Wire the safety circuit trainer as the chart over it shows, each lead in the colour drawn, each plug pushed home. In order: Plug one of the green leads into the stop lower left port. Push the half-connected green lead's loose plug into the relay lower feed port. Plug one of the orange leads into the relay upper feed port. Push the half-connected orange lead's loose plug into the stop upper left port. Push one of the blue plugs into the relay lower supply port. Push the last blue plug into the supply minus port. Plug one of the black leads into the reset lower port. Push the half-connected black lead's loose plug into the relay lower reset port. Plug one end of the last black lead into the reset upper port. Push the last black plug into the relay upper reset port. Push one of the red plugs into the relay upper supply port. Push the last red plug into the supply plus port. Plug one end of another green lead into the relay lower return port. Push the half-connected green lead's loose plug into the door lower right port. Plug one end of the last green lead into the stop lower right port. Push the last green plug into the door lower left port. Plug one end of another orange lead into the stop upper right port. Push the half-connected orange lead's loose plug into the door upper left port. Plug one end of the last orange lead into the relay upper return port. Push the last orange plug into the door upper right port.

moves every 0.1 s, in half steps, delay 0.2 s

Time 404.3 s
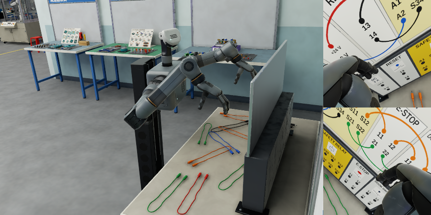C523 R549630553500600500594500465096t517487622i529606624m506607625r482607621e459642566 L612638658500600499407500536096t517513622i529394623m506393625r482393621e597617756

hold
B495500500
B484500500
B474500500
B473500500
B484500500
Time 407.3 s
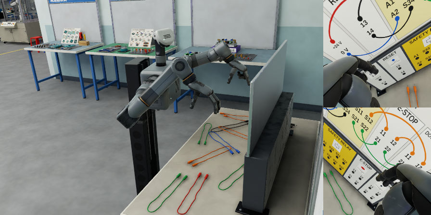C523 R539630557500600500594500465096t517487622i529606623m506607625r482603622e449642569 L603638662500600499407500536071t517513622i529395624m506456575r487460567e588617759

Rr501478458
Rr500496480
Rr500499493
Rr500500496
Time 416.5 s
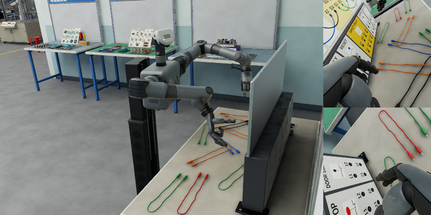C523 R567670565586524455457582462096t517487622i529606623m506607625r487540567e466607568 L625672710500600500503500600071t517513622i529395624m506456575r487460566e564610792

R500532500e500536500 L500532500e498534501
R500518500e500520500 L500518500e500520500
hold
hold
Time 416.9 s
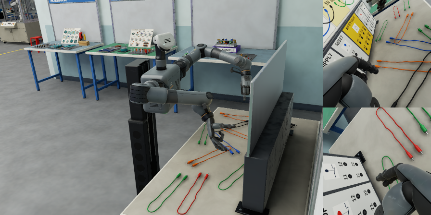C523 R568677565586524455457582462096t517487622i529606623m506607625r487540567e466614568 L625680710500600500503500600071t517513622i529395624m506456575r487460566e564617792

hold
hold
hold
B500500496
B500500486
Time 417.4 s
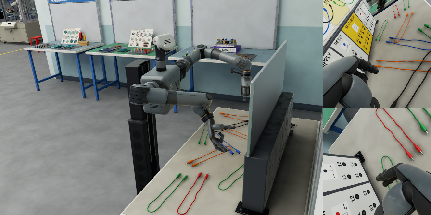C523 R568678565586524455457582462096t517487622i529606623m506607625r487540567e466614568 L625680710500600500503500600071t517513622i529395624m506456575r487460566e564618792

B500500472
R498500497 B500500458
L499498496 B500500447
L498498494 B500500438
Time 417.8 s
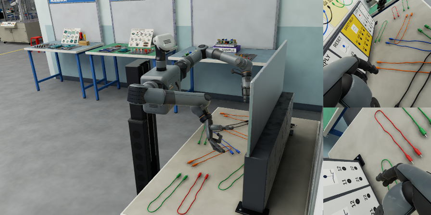C523 R565678564585524453456582463096t517487622i529606623m506607625r487540567e462614569 L625680707500600500506500600071t517513622i529395624m506456575r487460566e567618789

R496500498 B500500432
B500500427
L500500500 B500500423
B500500422
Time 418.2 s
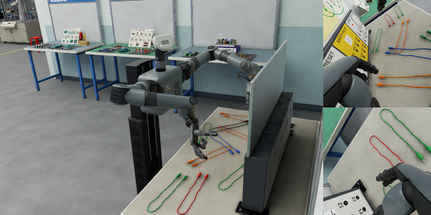C523 R542678551576524440451582471096t517487622i529606623m506607625r487540567e439614574 L625680683500600500522500598071t517513622i529395624m506456575r487460566e582618772

B500500423
B500500427
R500500503498500501500 B500500432
B500500440
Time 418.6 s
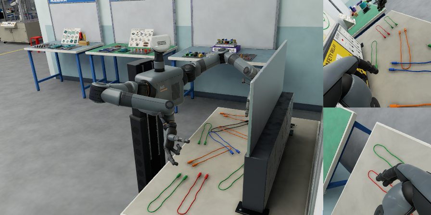C523 R508678540561524425446582483096t517487622i529606623m506607625r487540567e413614586 L619680650500600500543500590071t517513622i529395624m506456575r487460566e597618747

R501500502 B500500449
L501500502 B500500461
R503498500 L502500503 B500500474
B500500487
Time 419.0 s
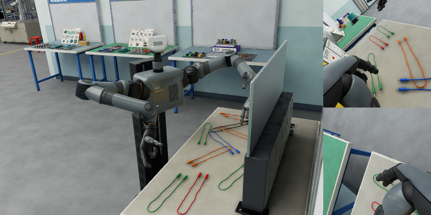C523 R474678538544524414443582494096t517487622i529606623m506607625r487540567e394614600 L606680622500600500561500579071t517513622i529395624m506456575r487460566e605618724

R506498501 L504500505
hold
hold
hold
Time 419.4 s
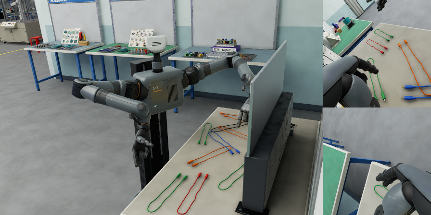C523 R467678538539524411443582497096t517487622i529606623m506607625r487540567e389614604 L602680616500600500565500576071t517513622i529395624m506456575r487460566e606618718

hold
R504500502t500503501i500497501m500497500 L497502490500486500500t500497501i499508502
R508500504t500508502i499492501m500491500 L494506479500470500500t500492502i499514502
Rt500512502i499489501m500488500 L491512466500452500500t500488501i499515498
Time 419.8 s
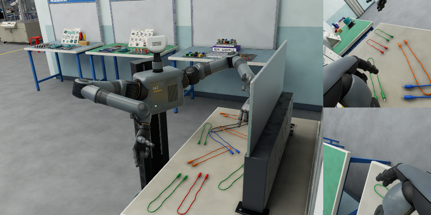C523 R467678538539524411443582497096t517487622i529606623m506607625r487540567e390614603 L603680616500600500565500576071t517513622i529395624m506456575r487460566e606618718

R501500502t500511501i499488500m500488500 L489514457499438498500t500489501i499511495
R501500502t500511500i499489500m500488500 L485518453499432498500t500490497i500510488
Rt500509500i499488500m500488500 L484520451499432498500t500490491i499511486
R500500500t500510500i499488500m500488500 L486524450499430498500t500487485i499511489
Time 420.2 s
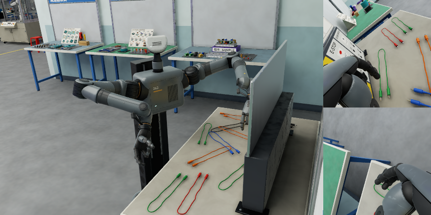C523 R469678539539524411442582497080t517499624i528594625m506595625r487540567e391614602 L601683609500600501537499593050t517501624i527412623m506456575r487460566e606618718

Rt500511500i499489500m500488500 L486528450498430497500t500489487i499510496
Rt500510500i499494500m500489500 L483532450498430497500t500489492i499506499
Rt500509500i500495500m500495500 L486534450496432498500t500490497i500505500e508530430
Rt500500499 L486540450498430497500t500498499i500504499e505530419
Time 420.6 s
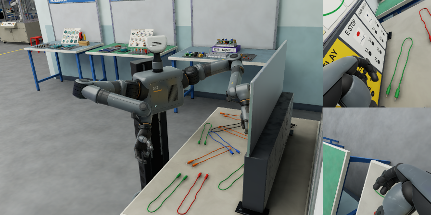C523 R469678539539524411442582497053t517511624i526579625m506580625r487540567e391614602 L598687599499600501487499599028t517486611i526426609m506456575r487460566e608622711

Rt500510498i499491499m500494498r500500498 L486542450499430498500t500495498i499509497m500500498r500500498
Rt500503500i500498500m500498500r500500499 L487546452499430498500t500499500i500501500m500500499r500500501
Rt500507499i500496499m500496499 L487548452500430497500t500497500i500499501m500500501r500500501
Rt500499501i500503500m500502501r500500501 L486552450500430497500t500500501i500499501m500500501r500500501
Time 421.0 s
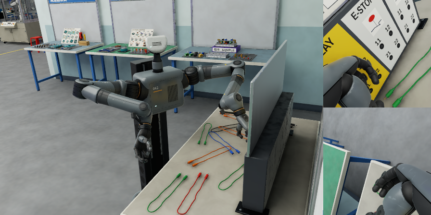C523 R469678539539524411442582497039t517518623i526573625m506574624r487540567e391614602 L595696589499600500440499580017t517479607i526433608m506456575r487460566e609629694

Ri500502500 L486556450499432496500t501494499i500506498m500500498r500499498e458546396
L487560452500432497500t500499500i500501500m500500499r500499500e446548397
Rt500499500 L487560454500434497500i500497501m500500501r500500501e436548400
L489552463499444498500
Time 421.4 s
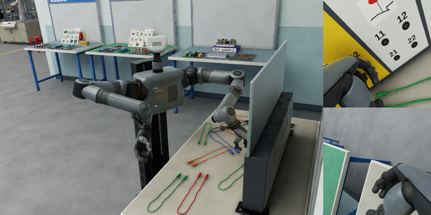C523 R469678539539524411442582497034t517521624i526572624m506572624r487540567e391614602 L592707578499600500408499540013t518476607i526435608m506456574r487460566e603639672

L492536473499460498500m500500501
L494518487499480498500
L498504497499494498500
hold
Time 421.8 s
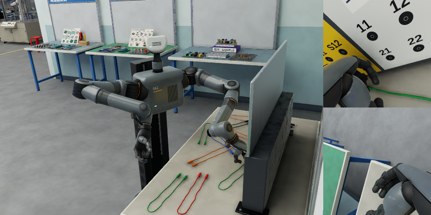C523 R469678538539524411442582497036t517521624i526573624m506573625r487540567e391614602 L590718570499600500400499500014t518475607i526432609m506456575r487460567e591648656

hold
L496524482t500497500i500503500
L492548468503500500500t500495500i500505500
L492554473t500497500i500502500
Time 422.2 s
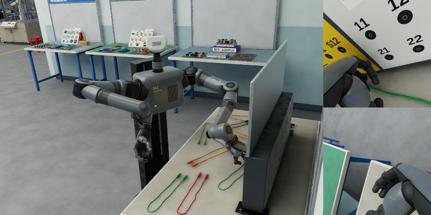C523 R469678539539524411442582497036t517520624i526573624m506573625r487540567e391614602 L590718569500600499400500497014t518475607i526432609m506456575r487460567e589648655

L497542487t500496499i500503498m500500499r500500499
L500524497t500501500i500501500m500500499
Li500502500
Lt500497499i499505498m500500498r500500498
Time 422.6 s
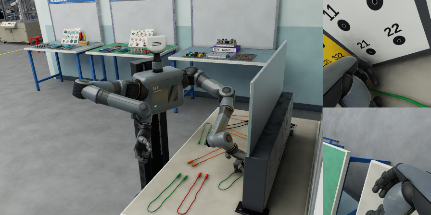C523 R468678538539524411443582497036t517520624i526573624m506573625r487540567e391614602 L589728564500600501400500497008t518471607i526436609m506456575r487460567e582654649

Lt500492497i499509496m500500497r500500497
Li499507497m500500497
L500506500t499502502i500495503m500500502r500500502
L500508500t500506504
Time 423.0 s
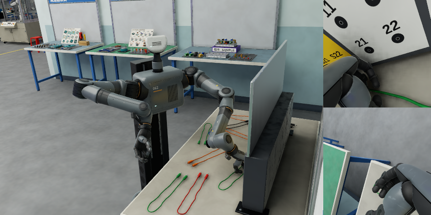C523 R469678539539524411442582497036t517520624i526573624m506573625r487540567e391614602 L589729564500600501400500497002t518468605i525442606m506456573r487460565e582655649

Lt500508505
L498510501500502500500t500508504i501494503
hold
Lt499507503i500496502
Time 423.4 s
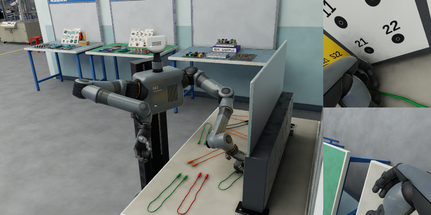C523 R468678539539524411443582497036t517520624i526573624m506573625r487540567e391614602 L589729564500600500400500497002t518467606i525440607m506456574r487460566e582655649

L502502499500500500500t499507503
Lt498507504
Lt499505503i500498502
Li500499501
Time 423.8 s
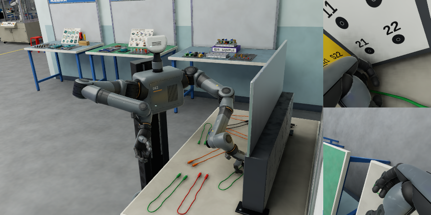C523 R468678539539524411443582497036t517520624i526573624m506573625r487540567e391614602 L589728564500600500400500498008t518471607i525436609m506456575r487460567e583655650

hold
Lt500503502
Lt500502502i500501500
hold
hold
Lt500502501i500501499
hold
Lt500501501
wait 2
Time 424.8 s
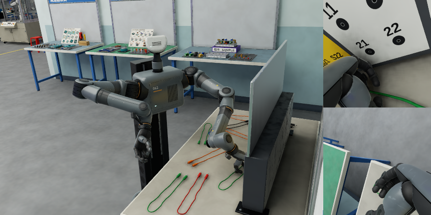C523 R468678539539524411443582497036t517520624i526573624m506573625r487540567e391614602 L589728564501600499400500498008t517471608i525437609m506456575r487460567e583654650

Lt500501501
hold
Lt500501501
hold
Lt500500501
hold
hold
Lt501500500
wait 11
Li500500501
hold
hold
Lt499499500
hold
hold
hold
hold
hold
hold
Lt500501500
hold
hold
hold
Li500499501
hold
Li500498501
hold
hold
Lt500500501
hold
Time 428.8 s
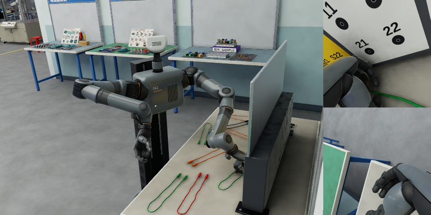C523 R468678539539524411443582497036t517520624i526573624m506573625r487540567e391614602 L589728564501600499400501498007t517470607i525437609m506456575r487460567e583655650

Lt501500501
L500502500
L500494500
L497482500
L481474502500504500500
L460472504500508500500i500501499
L435478505500514500500
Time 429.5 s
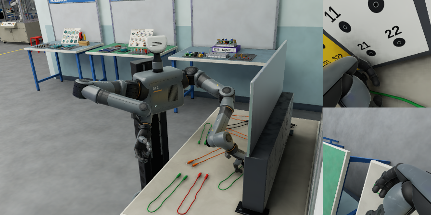C523 R469678539539524411442582497036t517520624i526573624m506573625r487540567e391614602 L589727564501600500400501498007t518470608i525436610m506456575r487460567e583654650

L417488505501518502500
L410496505501518502500e488496489
L410498505503518500500e483496485
L408498507502518499500e479500483
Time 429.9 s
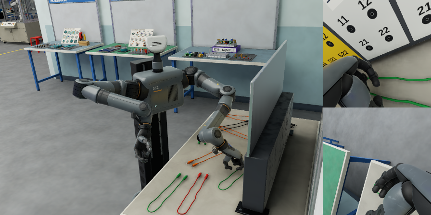C523 R469678539539524411442582497036t517520624i526573624m506573625r487540567e391614602 L574722565500600500400500509007t518470608i525437609m506456575r487460567e584652650

L408500507500518500500e479506486
L410502505501518502500e476502483
L410506505501520502500
L410508505500520500500
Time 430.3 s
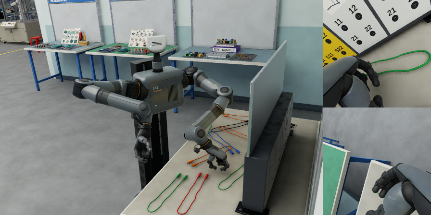C523 R469678539539524411442582497036t517520624i526573624m506573625r487540567e391614602 L554722567501600500403501522007t518470608i525437609m506456575r487460567e580652647

L411510507500518500500
L423516505501514502500
L440520505500512500500
L466522502500508500500
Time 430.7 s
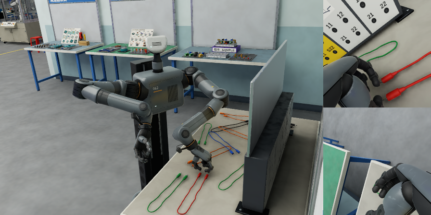C523 R469678539539524411442582497036t517520624i526573624m506573625r487540567e391615602 L535724568500600500407500536007t518470608i525437609m506456575r487460567e573654643

L485524504e490504497
L497522502
Li500498504
hold
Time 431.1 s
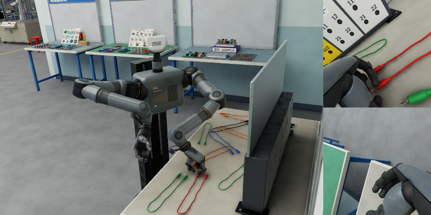C523 R468677539539524411443582497036t517520624i526573624m506573625r487540567e391614602 L529726568501600499408501540006t518470608i525439606m506456575r487460567e568656641

Li500497506
hold
Li500496507
Lt500505500i501490506
R502502493 Li501488506
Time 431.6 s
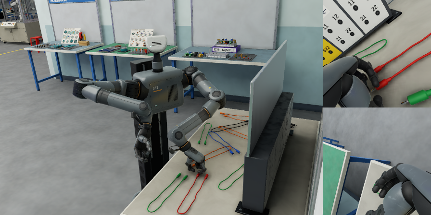C523 R469678539540524411443582497036t517520624i526573624m506573625r487540567e391614602 L529726568501600499408502540006t518470608i525439607m506456575r487460567e568655641

L500524503i501487506
Li501488506
R503504495 L503518500i501488506
L504506499
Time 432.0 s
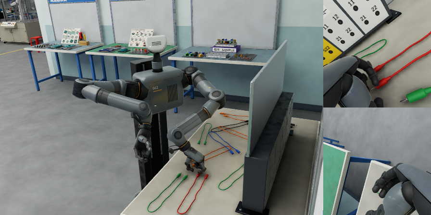C523 R468677539539524411443582497036t517520624i526573624m506573625r487540567e391614602 L528726569501600498408502540012t518475608i526435607m506456575r487460567e568656641

L512490503505504503500i501488506
L527472514504512502500
L548458531503524500500i500496503
R502498503 L571452551501538502500i500506498e601454563
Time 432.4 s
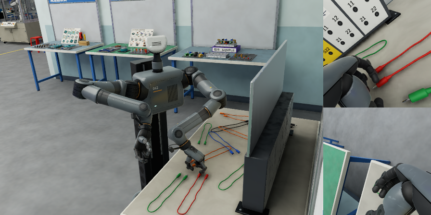C523 R469678538539524411443582497036t517520624i526573624m506573625r487540567e391614602 L529724569501600500409501542018t518475608i526425613m506456575r487460567e569655641

L587454564502548503500i499509496e614446588
L592460567502552503500i499508496e610444609
R500500500 L591462566501552502500e596446623
L591460566503552500500i500501499e579444634
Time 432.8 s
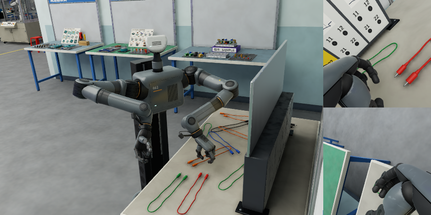C523 R469678538539524411443582497036t517520624i526573624m506573625r487540567e391614602 L542715578500600500422500563016t518475608i526429612m506456575r487460567e589646654

L591460566503552500500e562440645
L592462567501552502500
L592460567501552502500
L592460565501552502500
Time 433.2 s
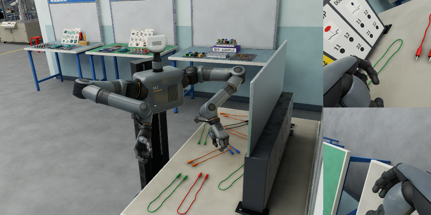C523 R469678538539524411443582497036t517520624i526573624m506573625r487540567e391614602 L564705594501600501457500590014t518475608i526432609m506456575r487460567e606634682

L590460561501550502500
L586462560503548500500
L582464558503546500500
L580466556501544502500
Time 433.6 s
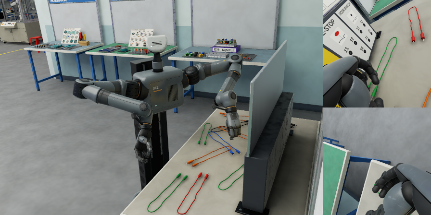C523 R469678538540524411442582497036t517520624i526573624m506573625r487540567e391614602 L583697608501600501494499600014t518475608i526432609m506456575r487460567e608622712

L579468555501542502500
L579466555503544500500
L582462558504548502500
L574464554502546503500
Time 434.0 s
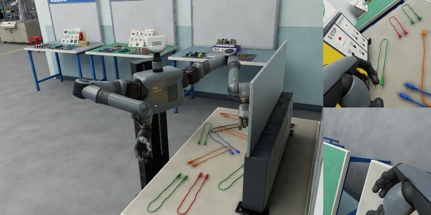C523 R469678538539524411443582497036t517520624i526573624m506573625r487540567e391614602 L601690620502600500526499596014t518475608i526432609m506456575r487460567e603616727

L558470541501536502500
L537482527501524502500
L516492510
hold
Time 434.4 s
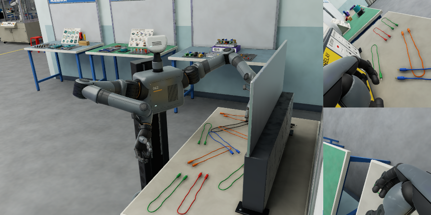C523 R469678538539524411442582497036t517520624i526573624m506573625r487540567e391614602 L615683630503600499553499585014t518475608i526432609m506456575r487460567e601614731

L500500500503500500500
hold
hold
hold
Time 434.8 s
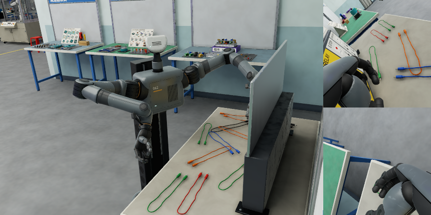C523 R469678538539524411442582497036t517520624i526573624m506573625r487540567e391614602 L616683631502600500556499583014t518475608i526432609m506456575r487460567e601614730

L494502487500486500500
R497500500 L488506472500472500500
L481512457502454499500
L476516445502440499500
L473518437499436498500
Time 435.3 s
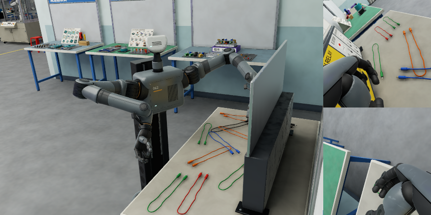C523 R469678538539524411442582497036t517520624i526573624m506573625r487540567e391614602 L615683628502600501547498588014t518475608i526432609m506456575r487460567e601615730

L472520436497436500500e512506467
L472524436497436500500e515504458
L473524437498438497500e518510445
L470530437498436497500e521522430
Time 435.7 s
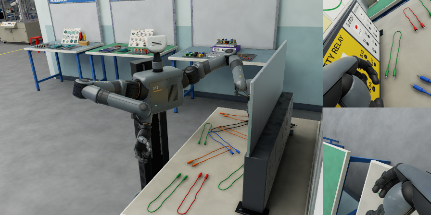C523 R469678538539524411442582497036t517520624i526573624m506573625r487540567e391614602 L610687616501600503504497600014t518475608i526432609m506456575r487460567e603616725

L472534436499434498500
L472538433498432497500
L472542433498432497500
L473546434498434497500
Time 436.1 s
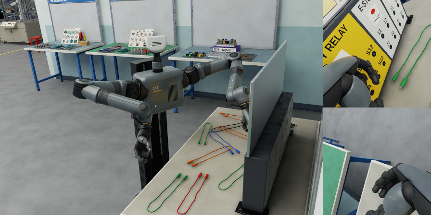C523 R469678538539524411442582497036t517520624i526573624m506573625r487540567e391614602 L604693603499600503458497591014t518475608i526432609m506456575r487460567e607619710

L472548436499434498500e485536379
L472550436499434498500e470540373
L473554434500432497500e460546376
Re498502501 L473560434500434497500e445554380
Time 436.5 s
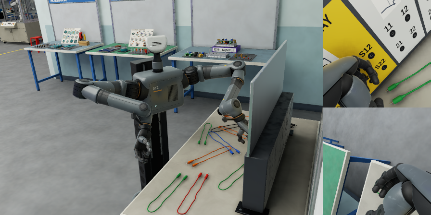C523 R469678538539524411442582497036t517520624i526573624m506573625r487540567e391614602 L598703589498600502420497560014t518475608i526432609m506456575r487460567e607627686

L472560436499434498500e433558390
L476552450499446498500e436554413
L481536464500460497500e442538434
L489522480500478497500
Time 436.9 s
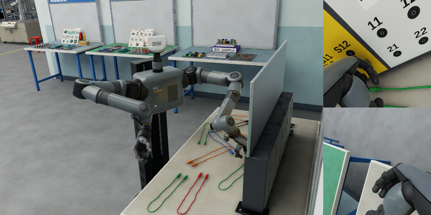C523 R469678538539524411442582497036t517520624i526573624m506573625r487540567e391615602 L592716575498600501401497515014t518475608i526432609m506456575r487460567e596639661

L497508492499492498500
hold
hold
L496516482499500498500t500499500i500502500
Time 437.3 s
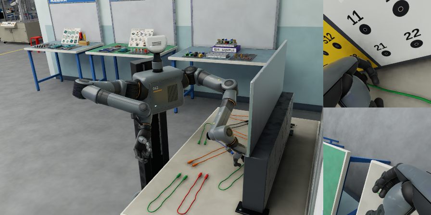C523 R468678538539524411442582497036t517520624i526573624m506573625r487540567e391614602 L589721569498600501400499495014t518475608i526432609m506456575r487460567e588644652

L491532466498500497500t500496500i500505500
L492540473
L498534488t500500499i500501499
L502520499t500497498i500503498m500500499r500500499
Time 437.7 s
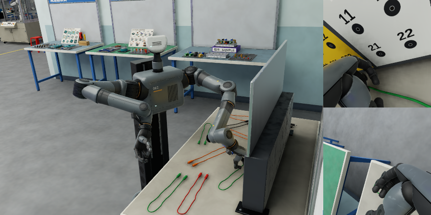C523 R469678538539524411442582497036t517520624i526573624m506573625r487540567e391614602 L589724566499600500400499495012t518474608i526434609m506456575r487460567e584647649

L501506502t500498500i500501500m500500501r500500501
Lt500499500i500503500m500500499r500500499
Lt500496499i499506498m500500497r500500497
L500506500t500495498i499507497
